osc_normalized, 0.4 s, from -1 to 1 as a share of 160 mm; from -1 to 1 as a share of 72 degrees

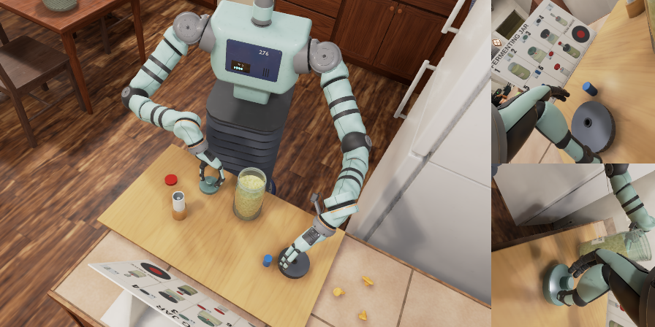R 435 -34 958, 33 -3 -94, 9 100 0, 36, tips 12 15 105, 18 63 106, 3 64 105. L 624 286 986, 1 -1 -100, -82 58 -2, 81, tips 13 20 98, 18 -99 98, 3 -100 100. Base. Camera 1126 164 1930, -63 -8 -77, -24 97 10

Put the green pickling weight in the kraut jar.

[0.000, 0.000, 0.000, 0.000, 0.000, 0.000, 0.46, 0.000, 0.037, 0.000, 0.000, -0.050, 0.000, 0.000, -0.034, 0.006, 0.000, 0.000, 0.000, 0.000, 0.000, 0.000, -1.00, 0.000, 0.000, 0.000, 0.000, 0.000, 0.000, 0.000, 0.000, 0.000, 0.000, 0.000, 0.000]
